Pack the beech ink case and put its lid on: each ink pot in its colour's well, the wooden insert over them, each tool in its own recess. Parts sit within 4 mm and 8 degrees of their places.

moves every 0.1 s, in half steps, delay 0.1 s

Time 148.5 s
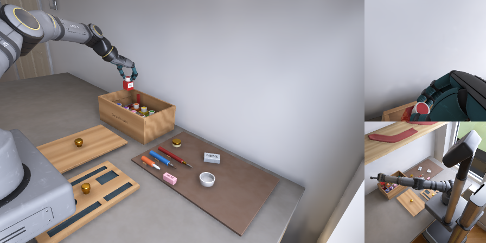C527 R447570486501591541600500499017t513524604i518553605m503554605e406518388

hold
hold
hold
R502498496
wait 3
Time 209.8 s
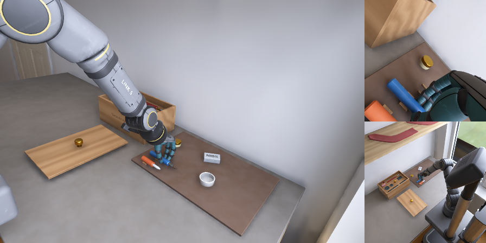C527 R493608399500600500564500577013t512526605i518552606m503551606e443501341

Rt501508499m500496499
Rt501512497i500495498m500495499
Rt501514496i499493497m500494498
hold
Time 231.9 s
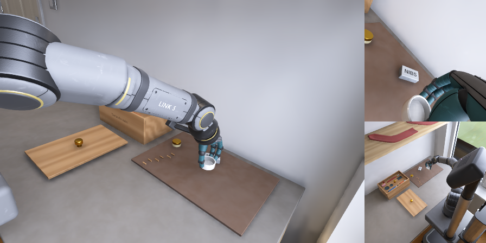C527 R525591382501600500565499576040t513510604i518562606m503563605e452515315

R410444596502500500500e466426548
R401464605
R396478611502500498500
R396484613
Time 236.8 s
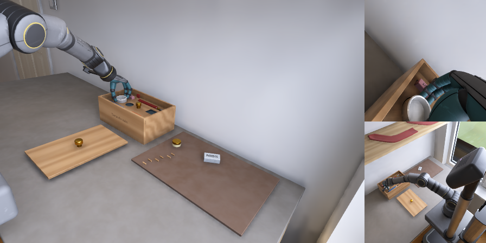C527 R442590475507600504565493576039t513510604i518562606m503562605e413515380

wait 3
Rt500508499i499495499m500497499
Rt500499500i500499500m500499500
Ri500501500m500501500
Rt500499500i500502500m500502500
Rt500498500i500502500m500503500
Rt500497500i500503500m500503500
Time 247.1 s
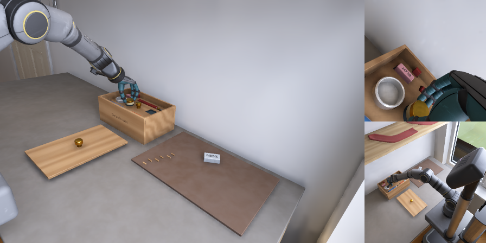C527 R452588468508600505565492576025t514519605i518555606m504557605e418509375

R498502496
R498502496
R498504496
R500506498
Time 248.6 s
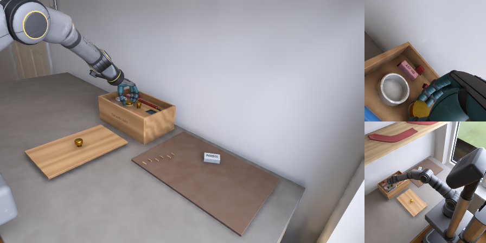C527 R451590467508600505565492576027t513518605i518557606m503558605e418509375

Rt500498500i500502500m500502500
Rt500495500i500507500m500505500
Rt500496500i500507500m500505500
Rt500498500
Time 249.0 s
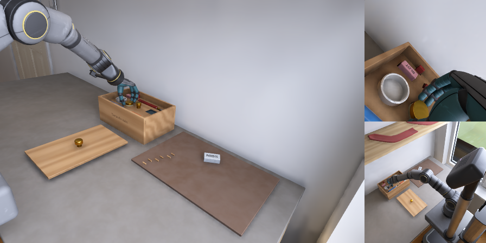C527 R451590467508600505565492576035t513515605i518562606m503562605e418509375

hold
Rt499500500i499500500
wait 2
R502472500
R502446498
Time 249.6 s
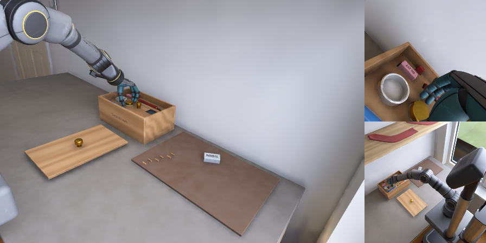C527 R451590467508600505565492576039t513513605i517565606m503565605e418509375

R497428494
R493432487
R491452489
R495472491498500500500
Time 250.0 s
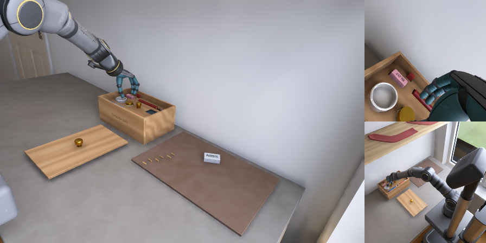C527 R451580467508600505565491576039t512513605i517565606m503565605e417505373

hold
hold
hold
hold
B501499500
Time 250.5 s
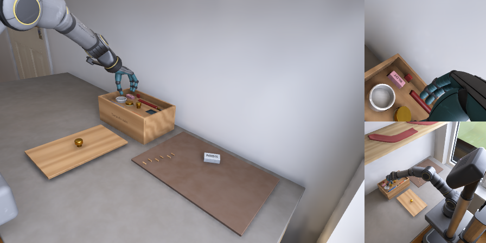C527 R450578466508600504565492576039t512513605i517565606m503565605e417502371

B507493500
B516482500
B524473500
B526472500
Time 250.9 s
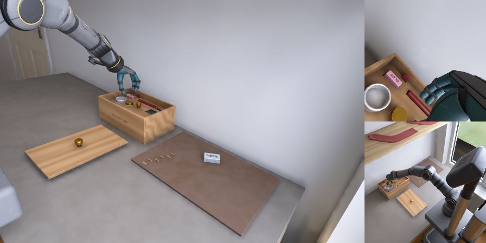C527 R454578466508600504565492576039t512513605i517565606m503565605e422502372

B520478500
B510490500
hold
hold
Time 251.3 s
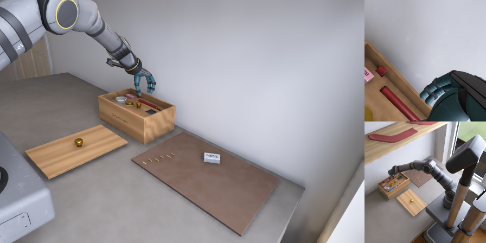C527 R468578466507600504565492576039t512513605i517565606m503565605e434502372

hold
R504500498
hold
hold
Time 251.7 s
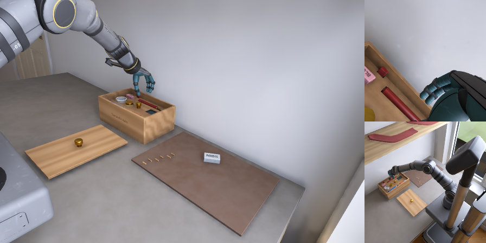C527 R467578467508600504565492576039t512513605i517565606m503565605e434502372

R500492498t500498500i500502500m500502500
R502484496i500503500m500503500
R514472487
R529466475
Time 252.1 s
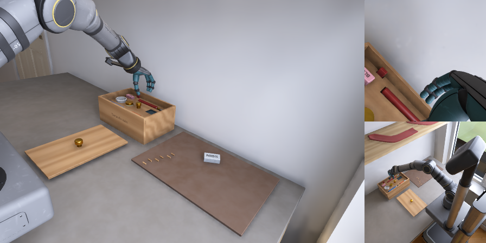C527 R467577467508600504565492576041t512512605i517566606m503566605e434502372

R551474456500494500500
R572488438498488500500
R587506424496478500500
R596520417494470499500
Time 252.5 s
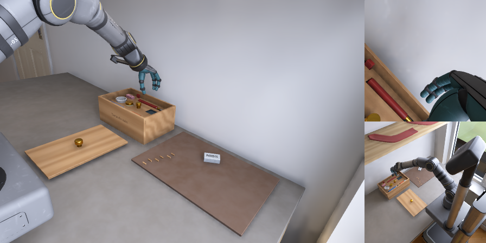C527 R475573460508600504562492578043t512512605i517567606m503568605e437498367

R601530411494466497500
R605536408494468497500
R606538406496470498500
R606540406496472500500
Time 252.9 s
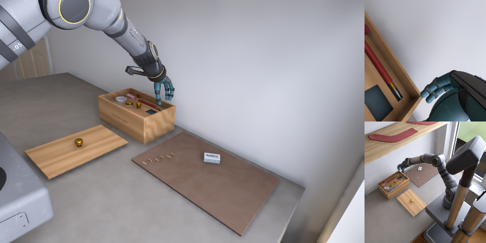C527 R490578445509600502548494588043t512512605i517567606m503568605e448497357

R607540408496472500500
R607540408496474500500e586576405
R607540408496472498500
R608540406496470498500
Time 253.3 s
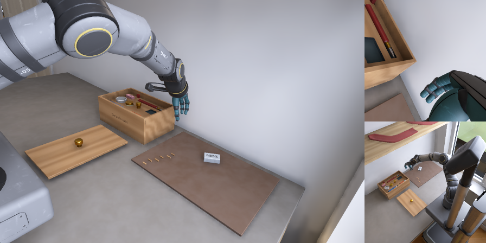C527 R506585431509600500534497594043t512512605i517567606m503568605e462505343

R603540409494466497500
R596540417494462497500
R585542423496470498500
R574546432
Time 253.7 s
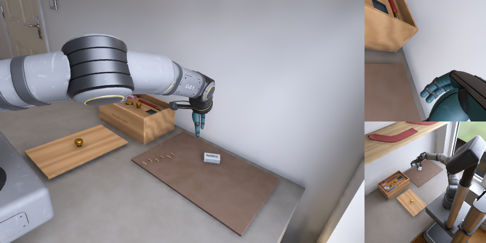C527 R522591417510599499516499599043t512512605i517567606m503568605e470521331

R561550443498492500500
R548550455
R532538471
hold
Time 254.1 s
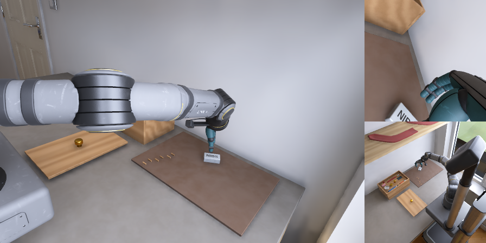C527 R532598408510599499511500599043t512512605i517567606m503568605e472531329

hold
hold
hold
hold
R500514502
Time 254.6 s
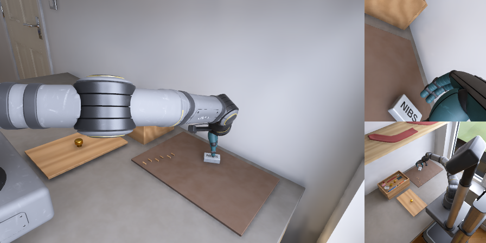C527 R533600406510599499511500599043t512512605i517567606m503568605e472534330

R500528502
R500538502
R500538502
R500528502
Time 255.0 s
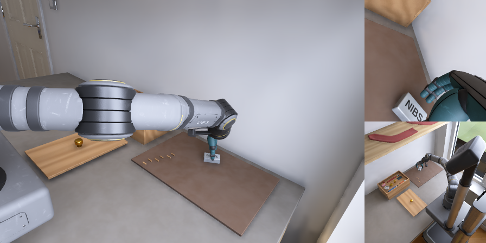C527 R533605407510599499511500599043t512512605i517567606m503568605e472536331

R500516500
R500506500
hold
hold
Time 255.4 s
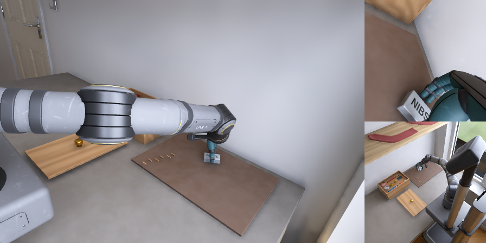C527 R533607407510599499511500599043t512512605i517567606m503568605e472538332

hold
Rt500506500i500495500m500495500
hold
Ri500494500m500495500
Rt500504500i500493500m500495500
Rt500504500i500493500m500495500
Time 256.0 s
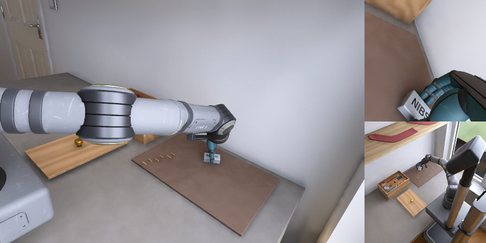C527 R533607407510599499511500599034t512517605i517563606m503563605e472538332

Rt500504500i500493500m500495500
Rt500499500i500499499m500497500
Rt501506498i500495498m500499499
Rt501512498i500492498m500498499
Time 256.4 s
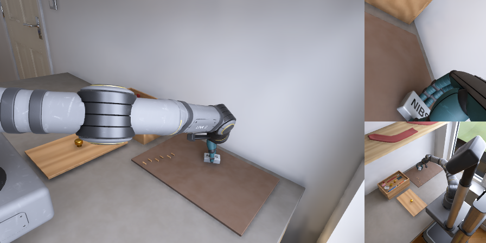C527 R533607407510599499511500599029t512517605i517558606m503559606e472538332

Rt502517496i500490497m500497498
R500496500t501515497i500490498
R500488500m500496499
R496474504
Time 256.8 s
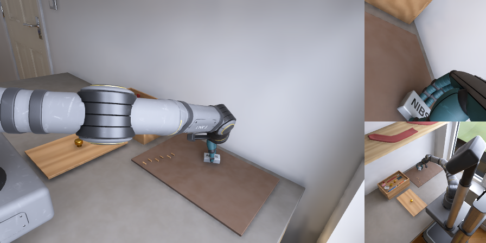C527 R533607407510599499511500599027t513518604i518558605m503559605e472538332

R487460511i499489497
R469446525500502500500
R449436540500506500500e497440488
R431432554500514502500
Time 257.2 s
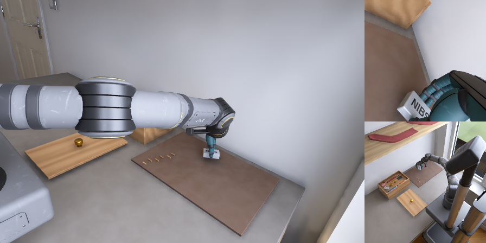C527 R531602408510599499511500599027t512518604i518558606m503559605e472534331

R418434563498526504500
R411434570498534504500
R405436575497536506500
R402436579497534506500
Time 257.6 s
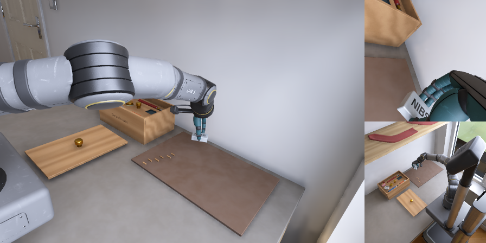C527 R522593417509600497520501598027t512518604i517557606m503559605e470520332

R400436579497532506500
R400434581498532504500
R400434581498532504500
R400436581498534504500e429450570
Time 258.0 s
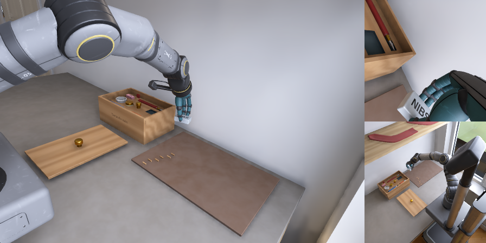C527 R505582431506600494539504592027t512518604i517557606m503559605e461505343

R400440581498536504500e432464569
R405450575498536504500e436478565
R415462569498530504500
R429484556498520502500
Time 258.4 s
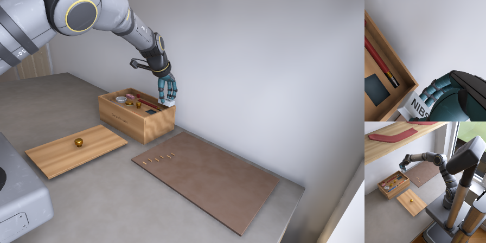C527 R489573444502600491555506583027t512518604i517557606m503559605e451499355

R445510544
R460536530
R478552518500502500500
R491550507
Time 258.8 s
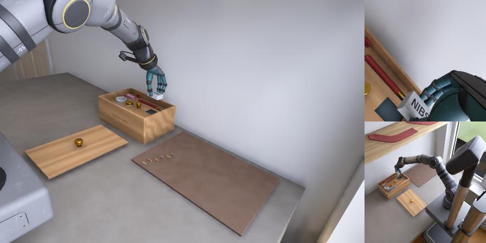C527 R479573452500600490562508578027t512518604i517557606m503559605e445500362

R498534502
hold
hold
hold
